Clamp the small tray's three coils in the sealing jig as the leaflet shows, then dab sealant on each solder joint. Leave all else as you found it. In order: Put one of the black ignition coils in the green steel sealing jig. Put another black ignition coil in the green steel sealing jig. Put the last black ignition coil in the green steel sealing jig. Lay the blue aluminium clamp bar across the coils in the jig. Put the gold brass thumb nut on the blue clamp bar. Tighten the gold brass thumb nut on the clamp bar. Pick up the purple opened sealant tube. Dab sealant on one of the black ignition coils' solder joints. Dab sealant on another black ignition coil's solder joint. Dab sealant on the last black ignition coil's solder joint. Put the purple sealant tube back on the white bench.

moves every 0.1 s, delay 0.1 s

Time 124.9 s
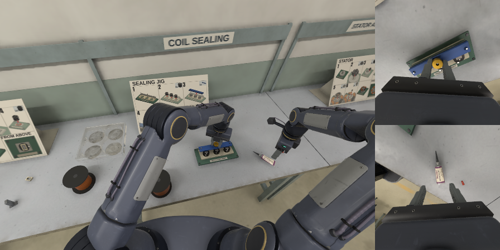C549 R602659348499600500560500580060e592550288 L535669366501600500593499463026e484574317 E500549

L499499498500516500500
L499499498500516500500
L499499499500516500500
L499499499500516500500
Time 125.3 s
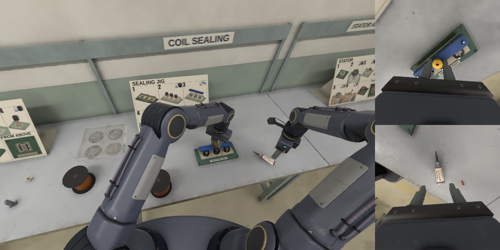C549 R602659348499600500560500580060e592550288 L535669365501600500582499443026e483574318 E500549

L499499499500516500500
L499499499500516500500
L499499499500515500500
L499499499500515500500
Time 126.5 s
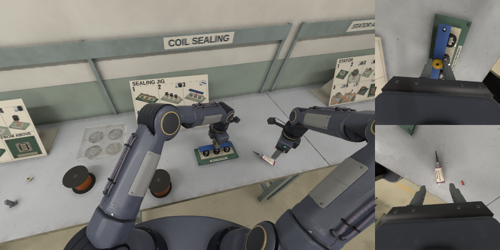C549 R602659348499600500560500580060e592550288 L535669365501600500531499405026e480576321 E500549

hold
L499499499500505500500
L499499499500518500500
L499499499500531500500
L499499499500537500500
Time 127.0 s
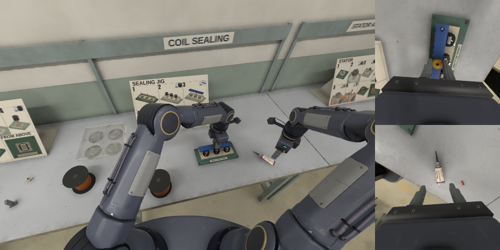C549 R602659348499600500560500580060e592550288 L535669365500600500526499403026e479576321 E500549

L499499499500537500500
L499499499501537500500
L499499499501537500500
L499499499500537500500
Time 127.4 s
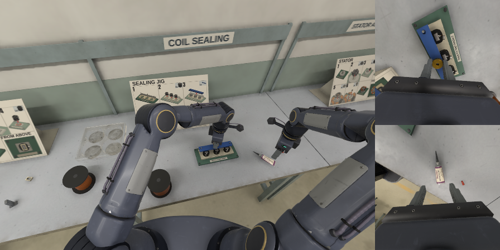C549 R602659348499600500560500580060e592550288 L535670365500600500467500406026e477578323 E500549

L499499499500537500500
L499499499500537500500
L499499499500536500500
L499499499500537500500
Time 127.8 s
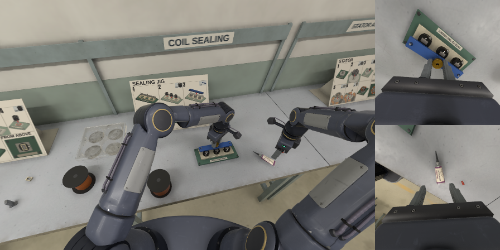C549 R602659348499600500560500580060e592550288 L535670365500600500423500436026e475580325 E500549

L499499499500537500500
L499499499500537500500
L499499499501537500500
L499499499501536500500
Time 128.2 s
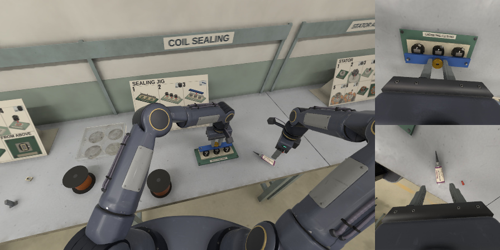C549 R602659348499600500560500580060e592550288 L535670365500600500401500485026e473582326 E500549

L499499499500536500500
L499499498500538500500
L499499498500533500500
L499499498500519500500
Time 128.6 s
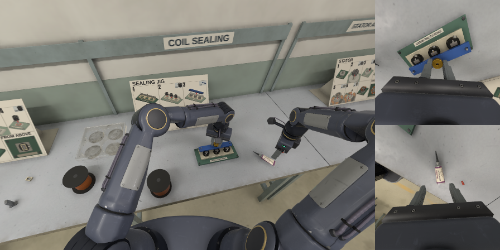C549 R602659348499600500560500580060e592550288 L535670365500600501405500532026e471584328 E500549

hold
hold
L499499499500500500515
hold
hold
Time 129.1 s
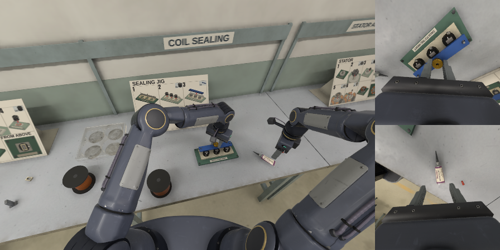C549 R602659348499600500560500580060e592550288 L535670365500600501416500554026e471584328 E500549

hold
hold
hold
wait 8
L499499499500496500500
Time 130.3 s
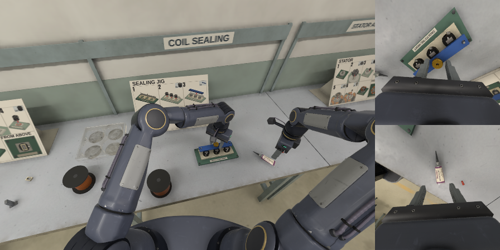C549 R602659348499600500560500580060e592550288 L535670365500600501415500553041e471585328 E500549

L499499499500485500500
L499499499500474500500
L499499499500469500500
L499499499500468500500
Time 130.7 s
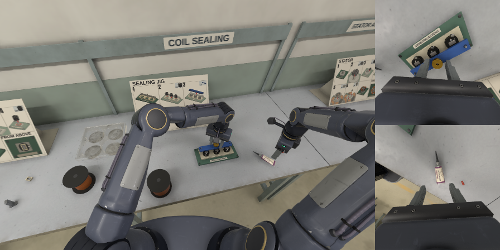C549 R602659348499600500560500580060e592550288 L535670365500600501409500540041e471584327 E500549

L500499499501469500500
L499499499500469500500
L499499498500469499500
L499499499500468499500
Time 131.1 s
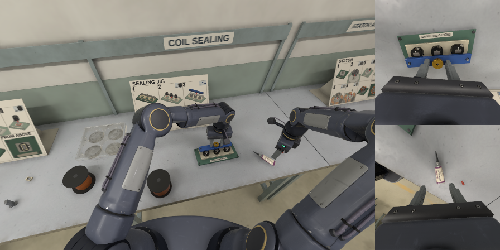C549 R602659348499600500560500580060e592550288 L535670365499600501401499490041e473582326 E500549

L499499499500469500500
L499499499500469500500
L499499499500469500500
L499499499500468500500
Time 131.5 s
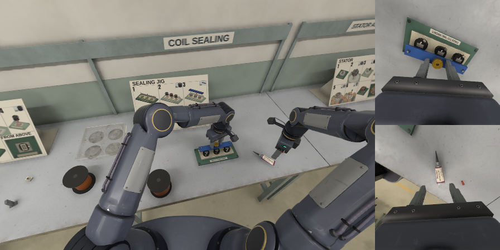C549 R602659348499600500560500580060e592550288 L535670365500600500416500446041e475580325 E500549

L499499499500468500500
L499499499500468500500
L499499499500469500500
L499499499500469500500
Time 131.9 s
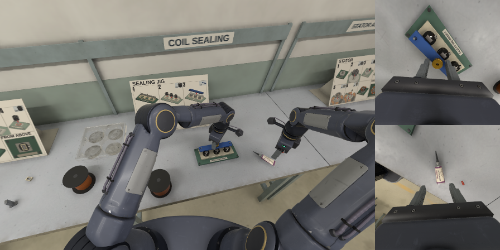C549 R602659348499600500560500580060e592550288 L535670365500600500450500414041e477578323 E500549

L499499499500469500500
L499499499500468500500
L499499499500469500500
L499499499500469500500
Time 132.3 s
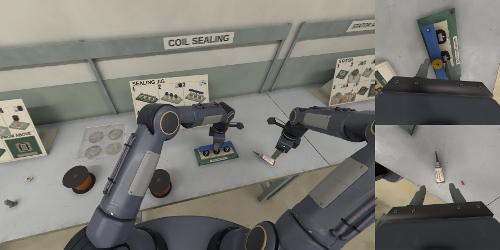C549 R602659348499600500560500580060e592550288 L535670365499600500494500400041e480576321 E500549

L499499499500469499500
L499499499500469499500
L498499499500468500500
L499499499500468500500
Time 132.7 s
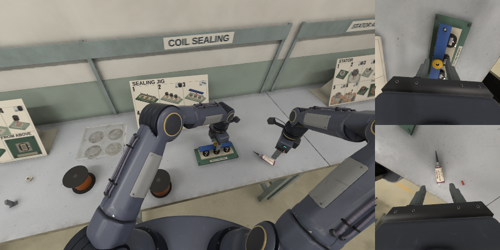C549 R601659348499600500560500580060e592550288 L535670366500600500538499408041e481575319 E500549

L500499499500469500500
L499500499500469500500
L499500499500473500500
L499499499500484500500
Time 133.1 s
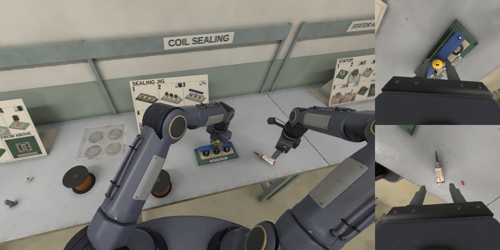C549 R602659348499600500560500580060e592550288 L535669366500600499572499431041e484574317 E500549

hold
hold
hold
hold
hold
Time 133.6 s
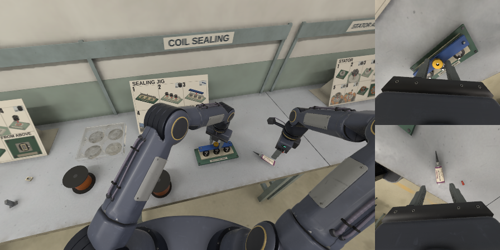C549 R602659348499600500560500580060e592550288 L535670366500600499585499447041e485574317 E500549

hold
L500499500500500500496
hold
L499499499
hold
L499499499
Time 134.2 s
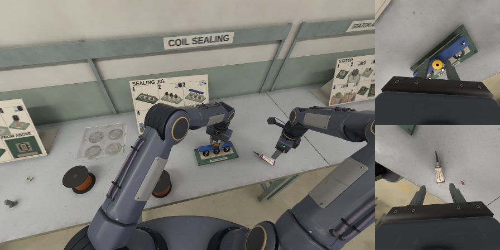C549 R602659348499600500560500580060e592550288 L535670366500600499585500447041e485574317 E500549

hold
L499499499500500500496
L499499499
L499499499500500499496
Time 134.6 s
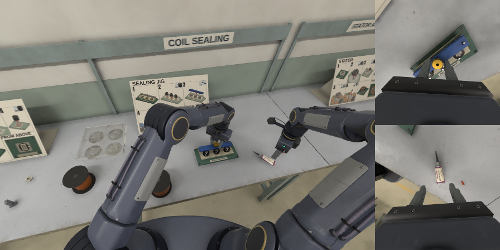C549 R602659348499600500560500580060e592550288 L535670366500600499585500447034e485574317 E500549

hold
L499499499500500500496
hold
L499499499500500500496
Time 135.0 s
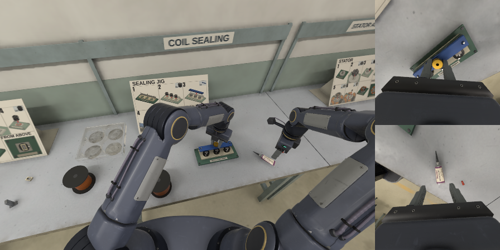C549 R602659348499600500560500580060e592550288 L535669366501600499585499447027e485574317 E500549

hold
L499499499501500500496
hold
L499499499500500500500
hold
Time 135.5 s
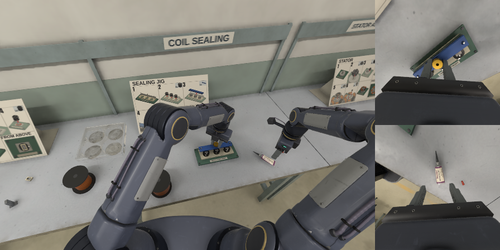C549 R602659348499600500560500580060e592550288 L535670366500600499585499447026e485574317 E500549

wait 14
L499499499500505500500
L499499499500520500500
L499499499500534500500
L499499499500540500500
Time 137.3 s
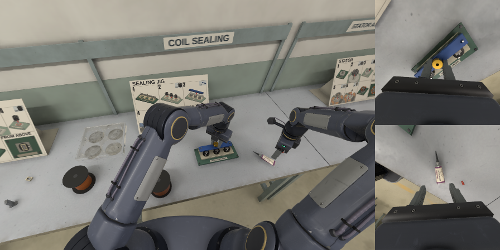C549 R602659348499600500560500580060e592550288 L535670366500600499581499442026e484574317 E500549

L499499499500541500500
L499499499500541500500
L499499499500540500500
L499499499500540500500
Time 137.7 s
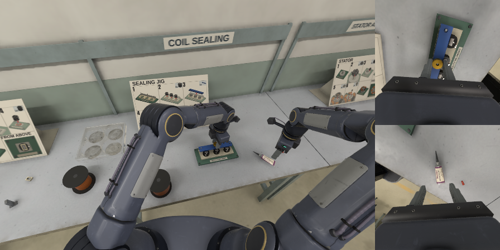C549 R602659348499600500560500580060e592550288 L535670366500600499536499407026e481576320 E500549

L499499499501541500500
L499499499501541500500
L499499499500541500500
L499500499500541500500
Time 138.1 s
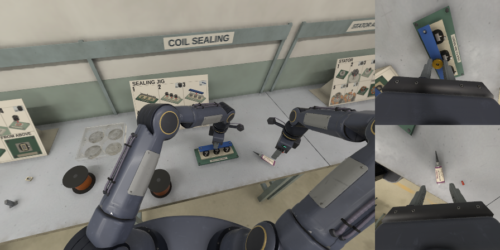C549 R602659348499600500560500580060e592550288 L535670365499600500470500405026e479577322 E500549

L499500499500540500500
L499500499500540500500
L499500499500541500500
L499499499500541500500
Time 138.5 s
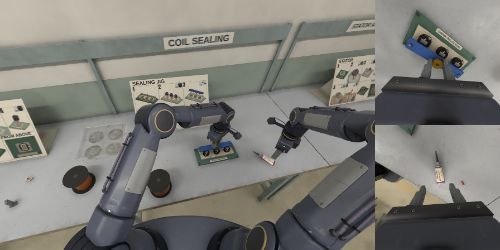C549 R602659348499600500560500580060e592550288 L535670365499600500426500432026e476579324 E500549

L499499499500541500500
L499499499500540500500
L499499499500541500500
L499499499500541500500
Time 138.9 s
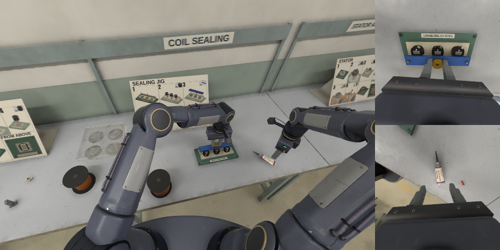C549 R602659348499600500560500580060e592550288 L535670365499600500401500485026e473581326 E500549

L499499499500540500500
L499499499500536500500
L499499499500521500500
hold
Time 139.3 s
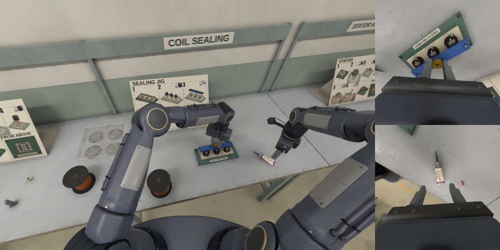C549 R602659348499600500560500580060e592550288 L535670365500600501412500548026e471583327 E500549

hold
L499499499500500500515
hold
hold
hold
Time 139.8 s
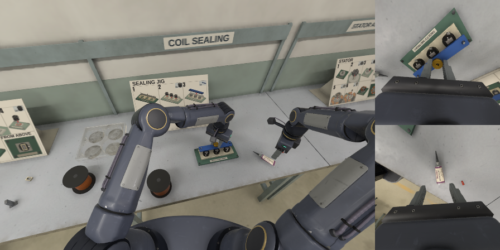C549 R602659348499600500560500580060e592550288 L535670365500600501415500553026e471584327 E500549

hold
hold
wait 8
L499499499500496500500
L499499499500485500500
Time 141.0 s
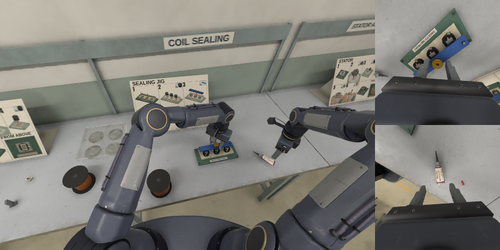C549 R602659348499600500560500580060e592550288 L535670365500600501415500553041e471584327 E500549

L499499499500474500500
L499499499500469500500
L499499499500468500500
L499499500500468500500
